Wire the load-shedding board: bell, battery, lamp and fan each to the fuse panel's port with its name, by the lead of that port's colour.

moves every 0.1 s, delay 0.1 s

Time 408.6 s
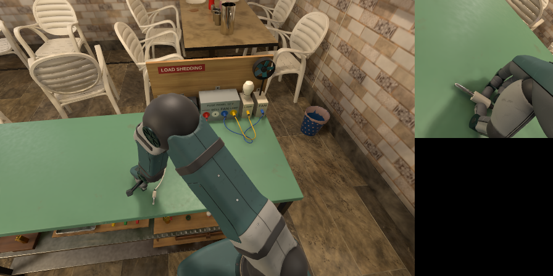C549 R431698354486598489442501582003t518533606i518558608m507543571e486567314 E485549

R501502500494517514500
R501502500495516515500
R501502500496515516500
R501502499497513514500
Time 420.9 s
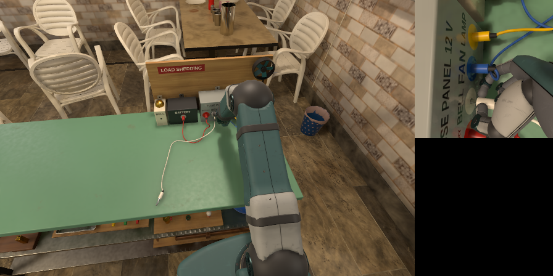C549 R510686447444543571563578502002t516534606i524557609m507544565e526580346 E485549

hold
hold
R498502508t504515492i499485491m500500501
hold
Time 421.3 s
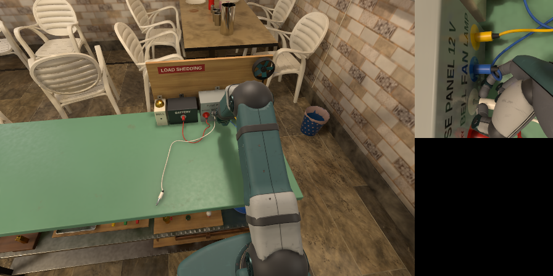C549 R510686449444543571562578502002t515534606i522557608m507545564e526581346 E485549

Rt504516491i500484490m500499501
R497502502t503512494i502489493m500500502
R498502499t502501498i500500497m500497505
R498502499t501493500i499509499m500498510
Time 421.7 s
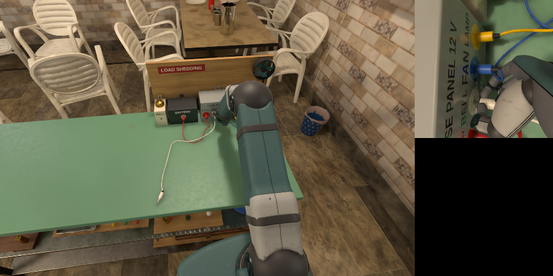C549 R510686448444543571562578502003t517534607i520557609m507546563e526581345 E485549

R499502499t500491500i498511499m500499507
Rt500492501i498511500m499500507
R499504501t500497500i498506500m499500506
R500501499i499501500
